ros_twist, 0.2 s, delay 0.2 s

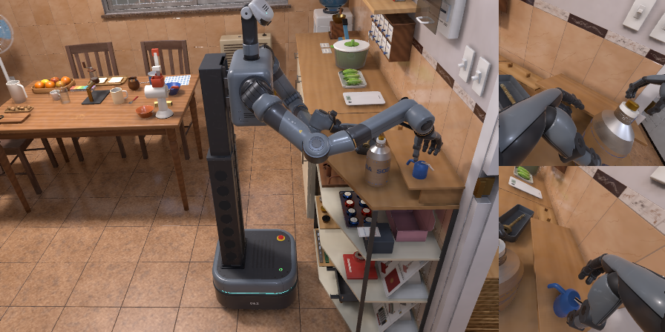R 691 -272 190, -1 1 -100, 71 70 0, 61, tips 16 8 123, 27 85 124, 6 86 124, -16 86 121. L 516 -118 141, 49 -72 -49, -82 -57 1, 58, tips 17 4 124, 28 -96 125, 6 -44 74, -13 -40 66. Base. Camera 183 -1582 1036, -9 82 -56, 100 7 -6

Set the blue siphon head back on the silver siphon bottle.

right_twist: {linear: {x: 0.002, y: 0.000, z: -0.003}, angular: {x: 0.00, y: 0.00, z: 0.00}}
right_gripper: {position: 0.061}
right_thumb: {thumb_x: 0.000, thumb_y: 0.000, thumb_z: 0.000}
right_index: {index_x: 0.000, index_y: 0.000, index_z: 0.000}
right_middle: {middle_x: 0.000, middle_y: 0.000, middle_z: 0.000}
right_ring: {ring_x: 0.000, ring_y: 0.000, ring_z: 0.000}
left_twist: {linear: {x: 0.000, y: 0.000, z: 0.000}, angular: {x: 0.00, y: 0.00, z: 0.00}}
left_gripper: {position: 0.058}
left_thumb: {thumb_x: 0.000, thumb_y: 0.000, thumb_z: 0.000}
left_index: {index_x: 0.000, index_y: 0.000, index_z: 0.000}
left_middle: {middle_x: 0.000, middle_y: 0.000, middle_z: 0.000}
left_ring: {ring_x: 0.000, ring_y: 0.000, ring_z: 0.000}
cmd_vel: {linear: {x: 0.000, y: 0.000}, angular: {z: 0.00}}
